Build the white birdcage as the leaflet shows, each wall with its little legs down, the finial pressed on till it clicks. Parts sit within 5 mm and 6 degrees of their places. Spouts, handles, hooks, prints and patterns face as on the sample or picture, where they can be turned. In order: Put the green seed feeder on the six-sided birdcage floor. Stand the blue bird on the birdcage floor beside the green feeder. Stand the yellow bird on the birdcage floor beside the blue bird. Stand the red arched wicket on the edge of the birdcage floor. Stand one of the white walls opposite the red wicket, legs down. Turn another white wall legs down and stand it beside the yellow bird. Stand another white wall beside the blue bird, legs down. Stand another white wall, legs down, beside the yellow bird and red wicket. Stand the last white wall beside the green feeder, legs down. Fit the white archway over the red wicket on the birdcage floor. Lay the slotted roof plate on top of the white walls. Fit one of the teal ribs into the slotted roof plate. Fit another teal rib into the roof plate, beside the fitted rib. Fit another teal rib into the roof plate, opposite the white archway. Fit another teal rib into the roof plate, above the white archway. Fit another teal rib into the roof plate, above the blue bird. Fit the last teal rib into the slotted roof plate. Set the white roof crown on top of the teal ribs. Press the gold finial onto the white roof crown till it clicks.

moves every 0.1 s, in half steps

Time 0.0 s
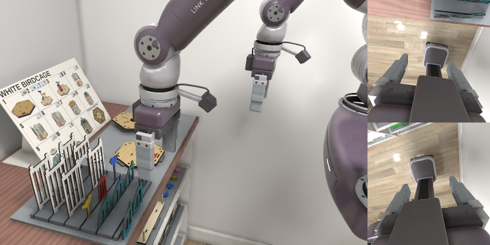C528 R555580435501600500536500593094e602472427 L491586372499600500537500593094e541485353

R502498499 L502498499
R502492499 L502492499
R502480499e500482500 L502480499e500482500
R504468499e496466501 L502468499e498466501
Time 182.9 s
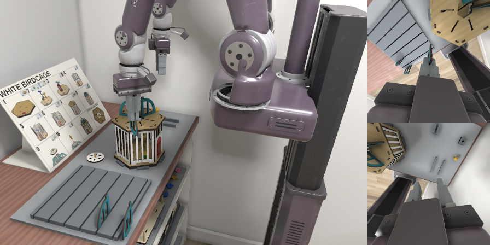C528 R484592529500600500476500597039e524479515 L469599448499600499585501553004e499481432

L530470600502426499500
L531470597502426499500
L530476593502430499500
L525498574502444499500
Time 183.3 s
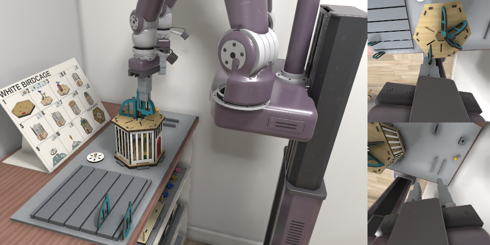C528 R484592530500600500476500597039e524479515 L475593469499600499545501589004e505480441

L516522551502460499500
L509530526502478499500
L505526509
L502520499
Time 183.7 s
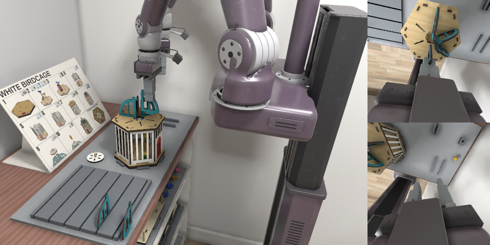C528 R484592530500600500476500597039e524479515 L477598477500600499527501596004e504484447

L503516497
L502508499
hold
hold
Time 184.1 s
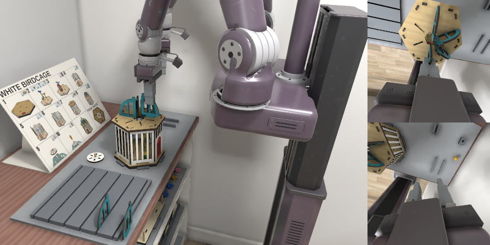C528 R484592530500600500476500597039e524479515 L477601477500600500527500596004e503486448

L501498498
hold
hold
hold
L501498496
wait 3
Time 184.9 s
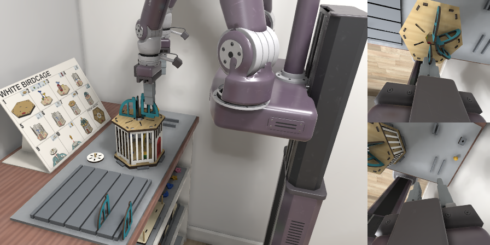C528 R484592530500600500476500597039e524479515 L477600476500600500527500596004e503486448

L502504499
L502510499502500501500
L502510499
L501510498
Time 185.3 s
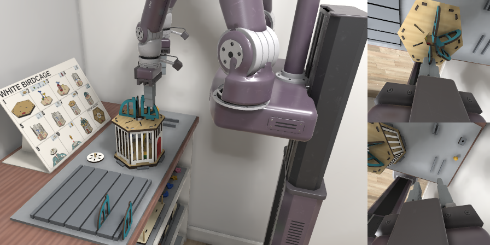C528 R484592530500600500476500597039e524479515 L477603477499600501527499596004e503487449

L501508498
L501506498
L502504499
L502508499
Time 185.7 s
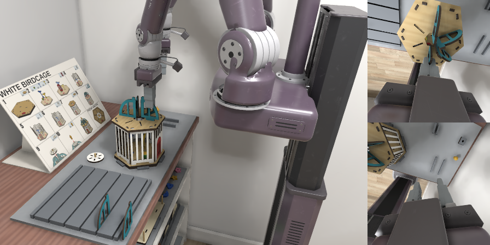C528 R484592529500600500476500597039e524479515 L477603477499600500527500596004e502487449

hold
hold
L501504498
L501502498
L501498498
